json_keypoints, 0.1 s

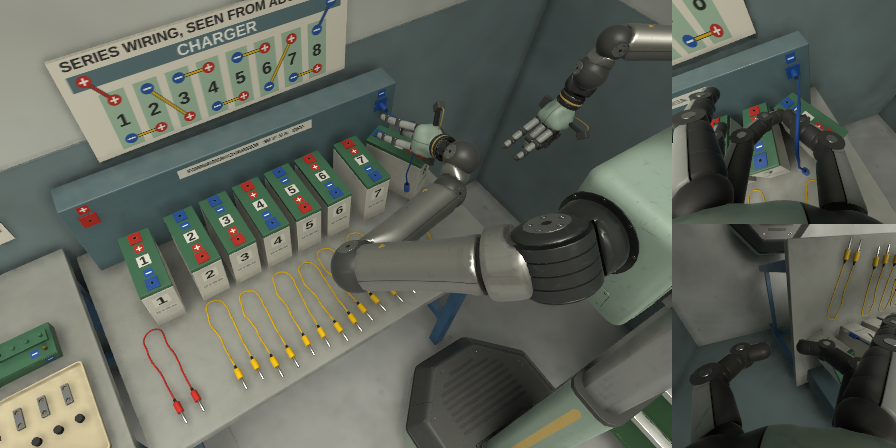R 426 -231 985, 1 32 -95, 0 95 32, 26, tips 0 -23 129, 23 103 129, 0 21 131, -23 103 129. L 607 52 1046, 89 -13 -44, -28 -92 -28, 0, tips 0 6 145, 23 -77 145, 0 -5 148, -23 -77 145. Base. Camera -62 697 1918, 48 -31 -82, -52 -86 2
{"right": {"points": [424.5, -269.7, 1098.9, 425.8, -252.7, 977.9, 425.9, -209.2, 992.7], "thumb": [0.0, -22.7, 128.6], "index": [23.0, 102.7, 129.1], "middle": [0.0, 21.0, 130.7], "ring": [-23.0, 102.9, 128.8]}, "left": {"points": [500.3, 68.4, 1098.5, 604.3, 43.1, 1043.4, 609.9, 61.4, 1049.0], "thumb": [0.0, 5.8, 145.1], "index": [23.0, -77.5, 144.9], "middle": [0.0, -4.8, 148.0], "ring": [-23.0, -77.4, 145.2]}, "base": [0.0, 0.0, 0.000]}

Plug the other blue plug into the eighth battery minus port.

{"right": {"points": [424.2, -269.5, 1099.0, 425.6, -252.5, 978.1, 425.7, -209.2, 992.8], "thumb": [0.0, -22.9, 128.5], "index": [23.0, 102.2, 129.4], "middle": [0.0, 20.2, 130.3], "ring": [-23.0, 102.8, 128.9]}, "left": {"points": [499.8, 68.4, 1098.8, 603.8, 43.0, 1043.7, 609.4, 61.4, 1049.3], "thumb": [0.0, -17.4, 131.5], "index": [23.0, -77.8, 144.8], "middle": [0.0, 32.5, 122.3], "ring": [-23.0, -78.2, 144.4]}}
